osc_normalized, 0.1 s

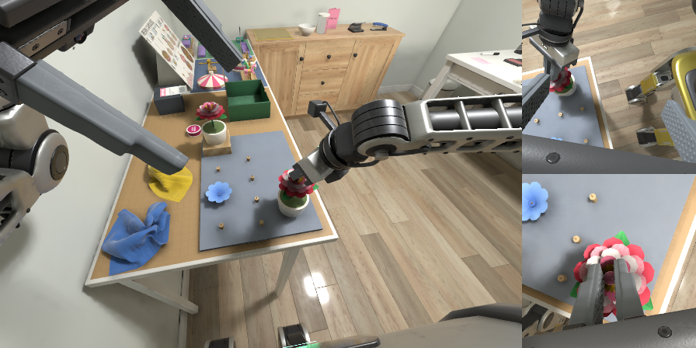R 399 -141 155, 43 29 -86, 56 -83 0, 12. L 268 12 419, -13 -63 -76, -91 38 -17, 110. Base. Camera 117 -12 495, 65 -10 -76, -15 -99 0

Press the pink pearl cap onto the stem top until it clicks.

[0.000, 0.000, -0.014, 0.000, 0.000, 0.000, 0.99, 0.000, 0.000, 0.000, 0.000, 0.000, 0.000, -1.00, 0.000, 0.000, 0.000]
